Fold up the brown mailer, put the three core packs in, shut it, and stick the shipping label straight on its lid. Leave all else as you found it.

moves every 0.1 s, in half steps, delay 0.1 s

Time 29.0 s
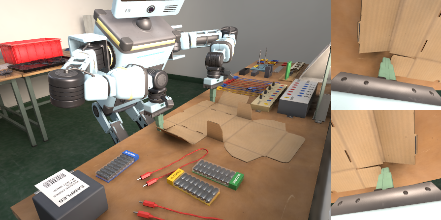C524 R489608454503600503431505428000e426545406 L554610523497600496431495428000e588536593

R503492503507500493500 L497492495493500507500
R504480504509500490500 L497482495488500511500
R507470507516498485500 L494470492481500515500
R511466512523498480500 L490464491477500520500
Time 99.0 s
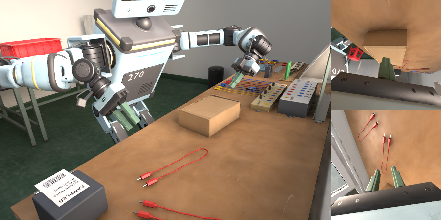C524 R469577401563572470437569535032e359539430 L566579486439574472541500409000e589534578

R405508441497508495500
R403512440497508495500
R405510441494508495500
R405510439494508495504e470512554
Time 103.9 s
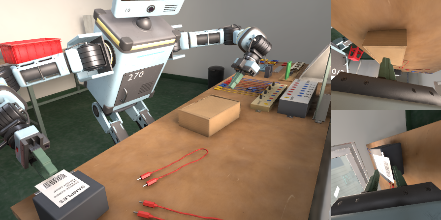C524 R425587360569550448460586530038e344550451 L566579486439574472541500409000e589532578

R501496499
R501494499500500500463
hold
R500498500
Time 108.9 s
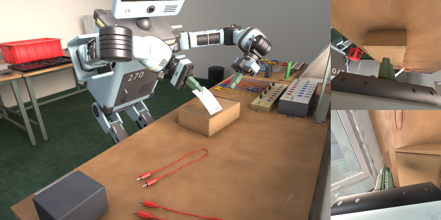C524 R530569454562550439464587534000e464517422 L566579486439574472541500409000e589533578

R525500552500502500500e551486548
R524502551e548498546
R525520552e550494555
R523536553e551500560 L496500496
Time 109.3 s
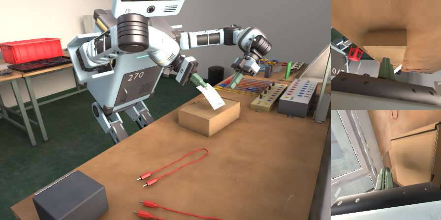C524 R536569465561550439464586535000e475512433 L566579486439574472541500409000e589533578

R506542541501500499500e539510543 L472502477
R490544526e526508528 L448506456
R485542514e520502529 L433508443
R488540511e518508525 L429506441
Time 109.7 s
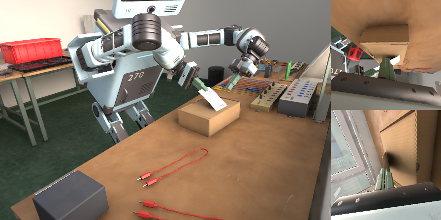C524 R538576474561550439464586535000e483513443 L562579483439574472541500409000e589533573

R492536509 L429506441500498500500
R495530506 L432510444
R497520500 L447530463
R497512500 L465548488
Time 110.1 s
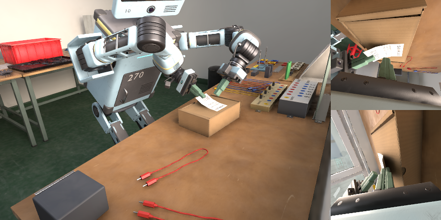C524 R536585476561550439464586536000e487516447 L545581469439574472542500409000e587532561

R500504500 L484548499
L493536502
R500500500 L499520501
R500498500500500500513
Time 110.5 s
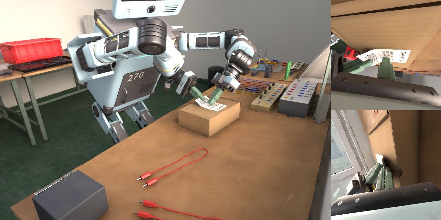C524 R535587476561551439464586536000e487517447 L540589467439574471542500409000e587536558

R501492499 L500514500
R500490500500500500507
R491488510505500507500
R480490522514500515500 L500508500
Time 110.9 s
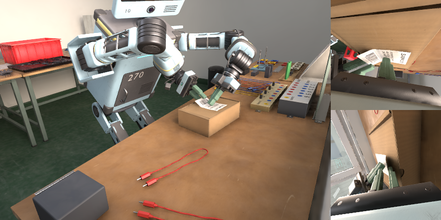C524 R536586475561551439464586536015e487516446 L540590467439574471542500409000e587537558

R472490528521500522500 L504492496
R465486527525500526505 L511478491
R460472515525500526500 L526478475e493486478
R456460498527500527505 L538494464
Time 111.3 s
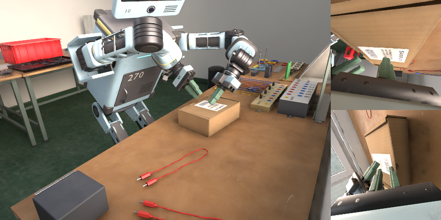C524 R530583481553567447453575547020e483515442 L541588466439574472542500409000e586536557

R455456487528502528500 L528514472
R455456484526502528505 L512528487
R458456487523500526500 L503520497
R464462492521500522500 L501506501
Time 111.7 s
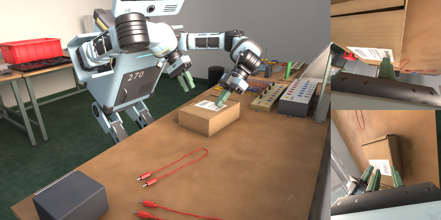C524 R520574479537585462440553560030e472511431 L547590461439574472542500409000e585537553

R478478494515500513500 L496492504
L489476512
L472468531
L453476549
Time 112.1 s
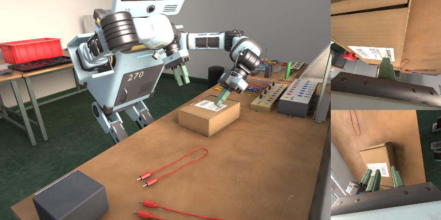C524 R515568478529592472435540564030e465510425 L546588462439574472542500409000e585536554

L442498558e511484545
L444518557e508488536
L464532537e506506524
L487536515e502516504
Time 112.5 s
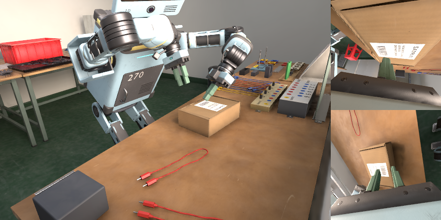C524 R515569478529592472435540564030e465510426 L535587473440575471542499409000e587533562

L497528503
L500506500
L504480504
L515452513503500500510
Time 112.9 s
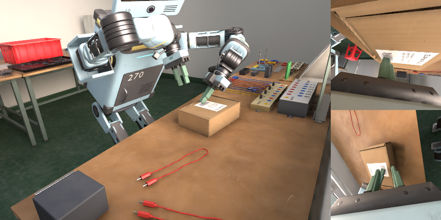C524 R515569478529592472435540564030e465510426 L533590475439574471542499409000e588535564

L539446535
L557462551
L542482537
L515494513
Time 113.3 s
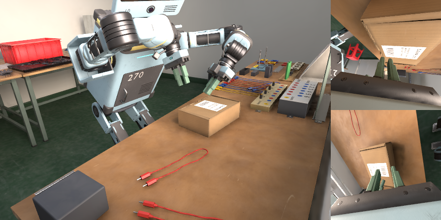C524 R515569478529592472435540564030e465510426 L538582480440575472542500409010e589532572

hold
hold
hold
hold
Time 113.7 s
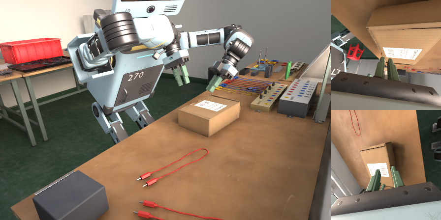C524 R515569478529592472435540564030e465510426 L542580483439574472542500409010e589532574

hold
L531490528500500500506e500492533
L562478556500500500514
L576472568
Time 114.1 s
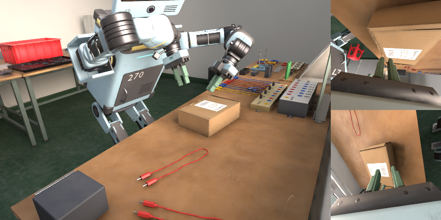C524 R515569478529592472435540564030e465510426 L544580485439575472542501409016e589531577

L574474567500500500506
L567476560
L557480551
L533488529
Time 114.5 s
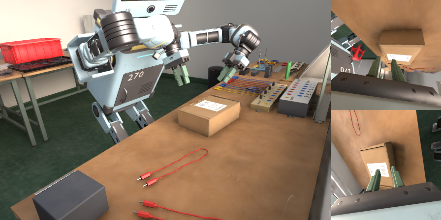C524 R515569478529592472435540564030e465510426 L560574500439574472543500410030e588532592

L510496509
hold
hold
hold
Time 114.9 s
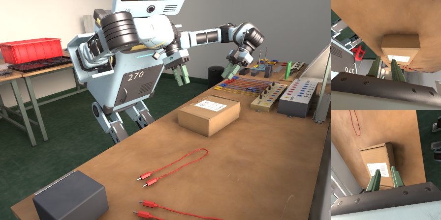C524 R515569478529592472435540564030e465510426 L564572503439574472542500409030e587532595

hold
L500500500
hold
hold
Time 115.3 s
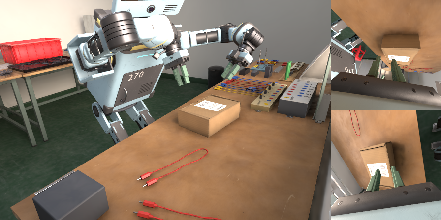C524 R515569478529592472435540564030e465510426 L564573503439574472542500409030e587532595

hold
hold
hold
hold
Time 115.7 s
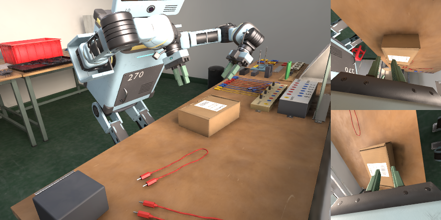C524 R515569478529592472435540564030e465510426 L564573503439574472542500409030e587532595

done
